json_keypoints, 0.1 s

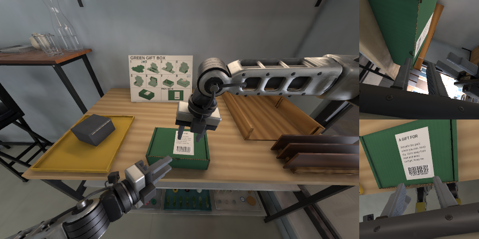R 389 -31 152, 11 17 -98, -3 -98 -17, 50. L 324 40 95, 71 -67 -22, 21 -9 97, 28. Base. Head 0 40. Camera 125 0 448, 76 0 -64, 0 -100 0
{"right": {"points": [375.5, -51.5, 269.6, 390.2, 3.4, 158.1, 387.8, -65.9, 145.9]}, "left": {"points": [239.0, 120.7, 120.5, 328.8, 37.6, 117.9, 318.6, 41.9, 71.1]}, "base": [0.0, 0.0, 0.000], "head": [-0.001, 0.700]}

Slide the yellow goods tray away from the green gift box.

{"right": {"points": [369.4, -86.5, 297.5, 384.1, -31.6, 186.2, 381.8, -100.9, 173.9]}, "left": {"points": [250.0, 136.8, 128.7, 329.3, 43.8, 122.2, 322.0, 53.2, 75.6]}, "head": [0.001, 0.699]}
